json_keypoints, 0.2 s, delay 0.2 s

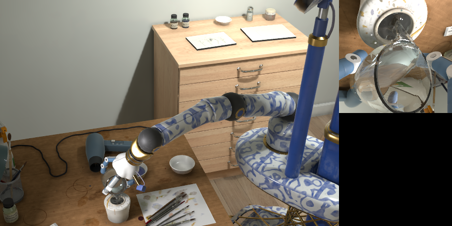R 332 682 111, 51 22 -83, 48 72 49, 77, tips 0 -52 146, 34 18 145, -42 23 146. Camera -605 1496 1180, 54 -64 -54, -76 -65 2
{"arm": {"points": [270.0, 656.2, 210.4, 308.4, 647.4, 87.2, 355.2, 717.3, 134.6], "thumb": [0.0, -51.7, 146.1], "index": [34.4, 17.9, 145.4], "middle": [-42.5, 23.1, 146.0]}}

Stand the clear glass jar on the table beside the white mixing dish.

{"arm": {"points": [267.6, 657.4, 213.4, 309.3, 654.2, 93.9, 349.1, 712.2, 133.5], "thumb": [0.0, -15.7, 137.1], "index": [0.5, -0.2, 129.4], "middle": [-3.4, 2.1, 131.0]}}
